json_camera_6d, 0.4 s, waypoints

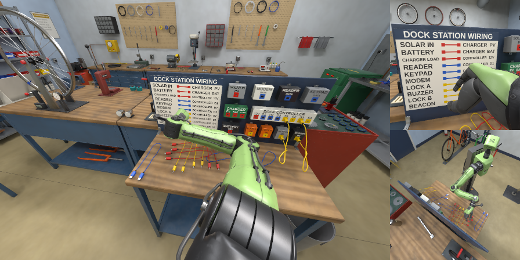R -101 -59 717, -33 19 93, 56 -75 35, 16, tips 15 25 124, 15 68 125, 7 43 74, -10 40 66. Base. Head -60 36. Camera 578, 0 -81 -58
{"arm": {"position": [-0.101, -0.059, 0.717], "rotation": [-0.759, -0.635, -0.144, 0.560, -0.750, 0.351], "gripper": 0.016, "thumb": [0.015, 0.025, 0.124], "index": [0.015, 0.068, 0.125], "middle": [0.007, 0.043, 0.074], "ring": [-0.010, 0.040, 0.066]}, "base": [0.000, 0.000, 0.000], "head": [-1.044, 0.620]}

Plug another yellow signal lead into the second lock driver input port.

{"arm": {"position": [-0.101, -0.020, 0.745], "rotation": [-0.759, -0.635, -0.143, 0.562, -0.750, 0.349], "gripper": 0.015, "thumb": [0.015, 0.025, 0.124], "index": [0.015, 0.068, 0.125], "middle": [0.007, 0.043, 0.073], "ring": [-0.010, 0.040, 0.066]}, "base": [0.000, 0.000, 0.000], "head": [-1.043, 0.620]}
